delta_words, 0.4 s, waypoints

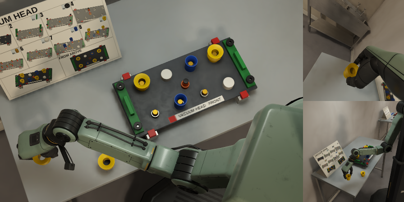R -330 1297 272, -1 100 0, -99 -1 -10, 27, tips 20 23 149, 19 86 150, 8 54 76, -13 50 68. Base. Camera 2245, 1 94 33, 100 -1 0

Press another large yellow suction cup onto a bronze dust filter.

R right 83 up 34 away 37 tipaway 0 close 15t502529493i504472492m500500500r500500500 B500500500
